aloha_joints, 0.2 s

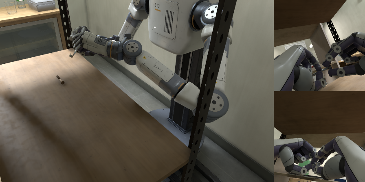R joints 9 29 -25 126 -58 -4 110, 511 -56 964, 66 74 -14, 31 -10 95, 6, tips 15 36 125, 24 55 126, 6 58 126, -10 41 66, -21 39 60. L joints 44 35 -55 124 -3 -33 68, 540 -36 957, 55 -66 -51, -50 23 -83, 0, tips 18 -39 106, 19 -52 108, 6 -45 63, -10 -42 56, -22 -42 51. Torso joints 551. Camera 787 706 1279, -48 -67 -56, -81 58 1
[0.767, 0.607, -0.955, 2.165, -0.049, -0.583, 1.188, 0.00, 0.018, -0.039, 0.106, 0.019, -0.052, 0.108, 0.006, -0.045, 0.063, -0.010, -0.042, 0.056, -0.022, -0.042, 0.051, 0.149, 0.507, -0.435, 2.205, -1.016, -0.070, 1.912, 0.06, 0.015, 0.036, 0.125, 0.024, 0.055, 0.126, 0.006, 0.058, 0.126, -0.010, 0.041, 0.066, -0.021, 0.039, 0.060, 0.551]

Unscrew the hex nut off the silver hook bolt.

[0.802, 0.619, -0.975, 2.168, -0.003, -0.605, 1.179, 0.00, 0.019, -0.051, 0.102, 0.024, -0.034, 0.091, 0.006, -0.045, 0.063, -0.011, -0.042, 0.057, -0.021, -0.041, 0.052, 0.140, 0.475, -0.385, 2.184, -1.052, 0.040, 1.884, 0.00, 0.015, 0.038, 0.124, 0.024, 0.051, 0.126, 0.006, 0.054, 0.126, -0.010, 0.041, 0.065, -0.021, 0.039, 0.060, 0.551]
